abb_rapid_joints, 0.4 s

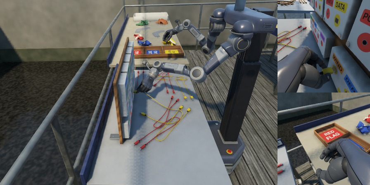R joints 89 38 -47 109 46 -79 42, 456 -465 247, 49 37 -79, 64 -77 4, 26, tips 15 26 124, 21 67 126, 4 67 125, -12 68 122, -28 70 109. L joints 4 50 -53 48 -18 -79 143, 700 186 81, 67 2 -74, -2 -100 -4, 3, tips 18 -34 124, 16 -59 125, 7 -45 63, -10 -43 56, -22 -42 51. Torso joints 614. Base. Camera 624 1380 809, 5 -85 -53, -100 -4 -3
T_ROB_R: MoveAbsJ [89.4,38.1,-46.8,108.7,45.8,-78.7,41.7], vmax, fine, tool0;
T_ROB_R: g_MoveTo 25.8;
T_ROB_R: Set_thumb [15.1,26.3,124.5];
T_ROB_R: Set_index [21.0,66.9,125.7];
T_ROB_R: Set_middle [4.0,67.4,125.2];
T_ROB_R: Set_ring [-12.4,67.7,121.7];
T_ROB_R: Set_little [-28.0,70.4,109.0];
T_ROB_L: MoveAbsJ [4.1,49.9,-52.9,47.9,-17.9,-79.5,143.1], vmax, fine, tool0;
T_ROB_L: g_MoveTo 2.9;
T_ROB_L: Set_thumb [17.8,-33.8,124.0];
T_ROB_L: Set_index [15.7,-58.8,125.2];
T_ROB_L: Set_middle [6.7,-44.7,63.1];
T_ROB_L: Set_ring [-9.7,-42.5,56.3];
T_ROB_L: Set_little [-21.8,-41.6,51.1];
Set_torso [614.0];
Set_base [0.0,0.0,0.0];

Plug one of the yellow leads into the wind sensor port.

T_ROB_R: MoveAbsJ [89.1,38.2,-46.8,108.4,45.6,-78.6,41.8], vmax, fine, tool0;
T_ROB_R: g_MoveTo 25.5;
T_ROB_R: Set_thumb [15.1,25.8,124.4];
T_ROB_R: Set_index [20.9,66.5,125.5];
T_ROB_R: Set_middle [4.1,67.8,125.0];
T_ROB_R: Set_ring [-12.5,67.6,121.8];
T_ROB_R: Set_little [-27.9,70.8,108.9];
T_ROB_L: MoveAbsJ [1.8,51.8,-52.1,43.5,-17.4,-77.6,144.4], vmax, fine, tool0;
T_ROB_L: g_MoveTo 0.0;
T_ROB_L: Set_thumb [22.5,-71.1,104.2];
T_ROB_L: Set_index [24.5,-22.3,103.5];
T_ROB_L: Set_middle [6.7,-44.7,62.3];
T_ROB_L: Set_ring [-10.8,-43.6,55.8];
T_ROB_L: Set_little [-21.4,-41.4,51.5];
Set_base [0.1,0.0,0.0];
